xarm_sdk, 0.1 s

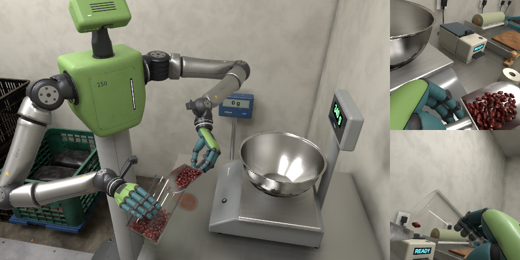R 559 -121 138, 83 35 -44, 54 -26 80, 93, tips 19 -11 123, 20 97 125, 4 96 126, -12 96 122, -28 103 103. L 491 84 144, 12 -70 -70, -97 -22 5, 9, tips 16 -33 124, 24 -60 125, 5 -54 126, -10 -43 56, -22 -42 51. Camera 1098 -410 775, -67 53 -53, 62 78 0
right.set_servo_cartesian([559.4, -120.9, 138.1, 118.7, -23.8, 100.3])
right.set_gripper_position(822)
right.move_thumb(19.3, -11.4, 122.6)
right.move_index(20.2, 97.0, 124.7)
right.move_middle(3.9, 95.7, 125.5)
right.move_ring(-12.1, 95.9, 121.6)
right.move_little(-28.4, 103.0, 103.0)
left.set_servo_cartesian([491.2, 83.7, 143.8, 175.7, -45.1, -74.2])
left.set_gripper_position(80)
left.move_thumb(15.7, -32.9, 123.9)
left.move_index(23.6, -60.0, 125.0)
left.move_middle(5.5, -53.8, 125.9)
left.move_ring(-10.5, -43.2, 55.7)
left.move_little(-22.0, -42.0, 50.7)

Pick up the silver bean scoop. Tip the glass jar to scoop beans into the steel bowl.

right.set_servo_cartesian([558.4, -118.6, 132.2, 118.9, -26.3, 100.3])
right.set_gripper_position(688)
right.move_thumb(13.2, 11.5, 124.6)
right.move_index(20.4, 73.0, 125.7)
right.move_middle(4.6, 74.2, 123.5)
right.move_ring(-11.3, 90.7, 121.9)
right.move_little(-28.4, 103.2, 103.3)
left.set_servo_cartesian([486.5, 100.4, 142.6, 175.8, -44.4, -74.3])
left.set_gripper_position(0)
left.move_thumb(18.7, -46.8, 119.3)
left.move_index(22.3, -51.8, 122.2)
left.move_middle(5.4, -49.7, 124.0)
left.move_ring(-10.7, -43.4, 55.6)
left.move_little(-21.5, -41.6, 51.3)
